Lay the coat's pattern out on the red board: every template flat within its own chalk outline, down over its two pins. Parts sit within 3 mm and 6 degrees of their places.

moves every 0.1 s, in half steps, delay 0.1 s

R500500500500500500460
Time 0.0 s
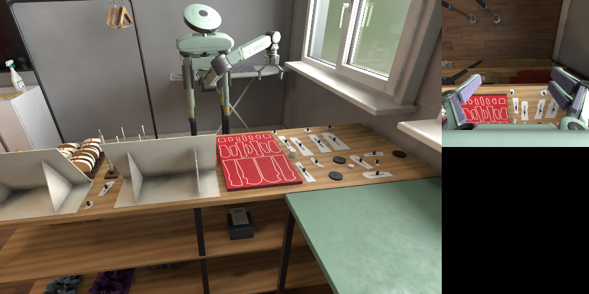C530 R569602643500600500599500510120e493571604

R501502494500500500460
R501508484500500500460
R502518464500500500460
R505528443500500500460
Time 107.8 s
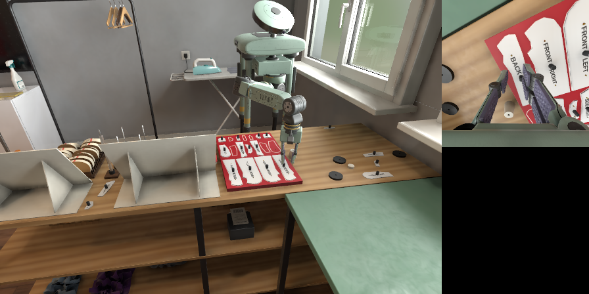C530 R567648478500600499405501531028e520589557

R612500493499544498500
R611500492499544498500
R614500492498546497500
R611500492498546497500
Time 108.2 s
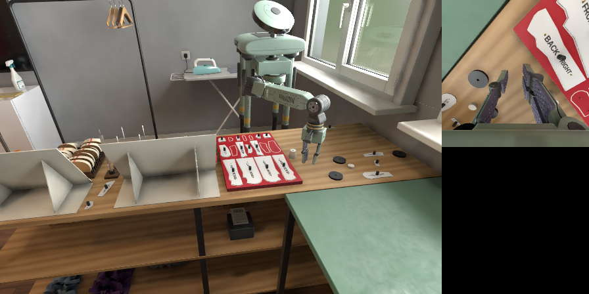C530 R587648477500600498417501556028e532587550

R614498492499546498500
R612500491499546498500
R611500492499544498500
R609500493498544497500
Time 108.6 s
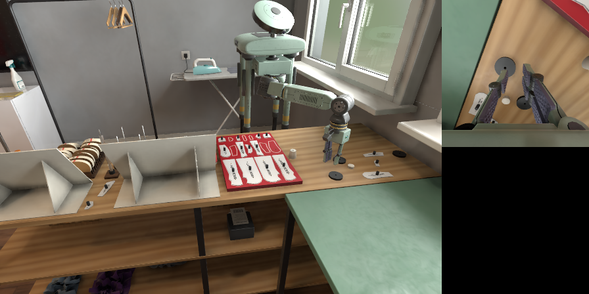C530 R613648475501600497444503583028e549587544

R611500492498542497500
R611500492498538497500
R614500492499534498500
R611500492499530498500
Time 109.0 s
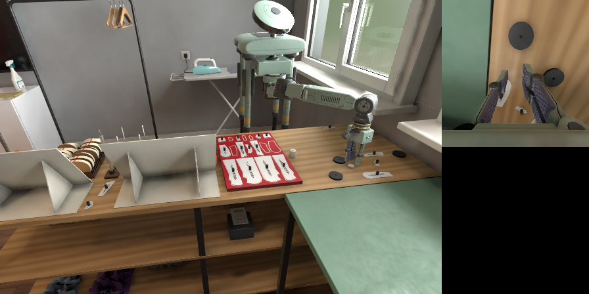C530 R636648474502600497470504595028e568589540

R604508492499526498500
R592520490499520498500
R574532491499514498500
R552544491497508499500
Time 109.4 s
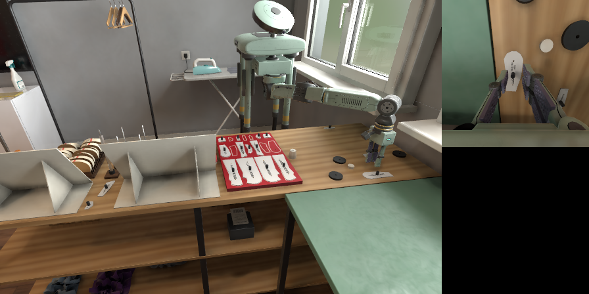C530 R657650472502600497487503599028e593594541

R527540493497504499500
R511528495
R502514496
hold
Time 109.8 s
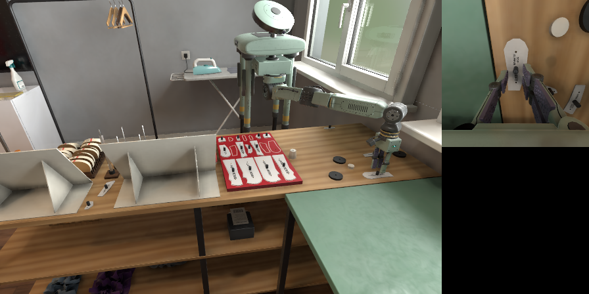C530 R663657471502600496490504599028e602600542

hold
hold
R497512499
R496524501500500500490
R496526501
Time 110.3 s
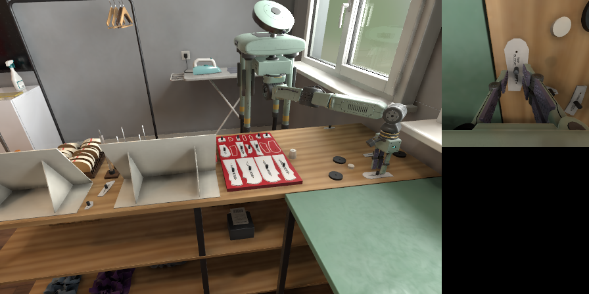C530 R663658471502600495489505599028e602600542

R500518500500500500472
hold
R500502500
hold
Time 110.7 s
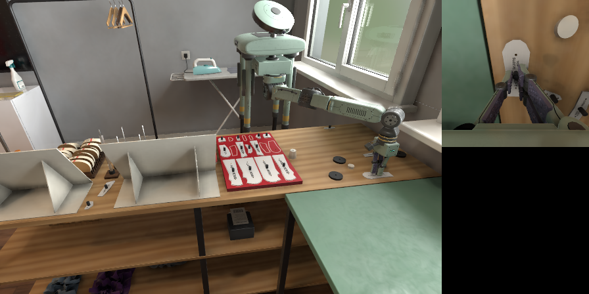C530 R662662471502600496490505599010e600602541

hold
hold
R500498500
R498486501
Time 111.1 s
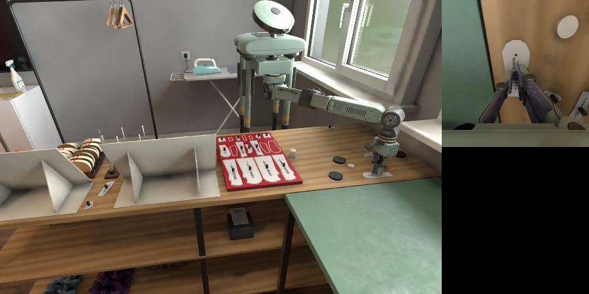C530 R662662471502600496490505599009e600602541

R497468502
R485440513500496500500
R470422523500492500500
R447418536500486500500
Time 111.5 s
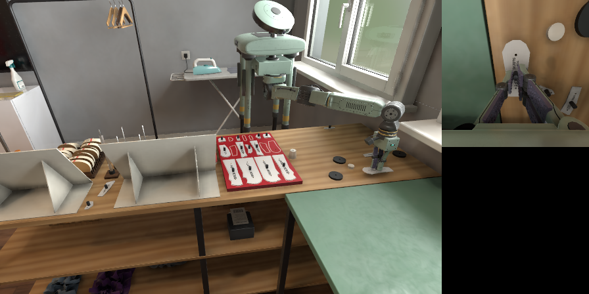C530 R660654473502600495488505599009e598598541

R429432549503478501500
R412458556504470502500
R406482560504464502500e374472507
R404496561502456503500e373494510
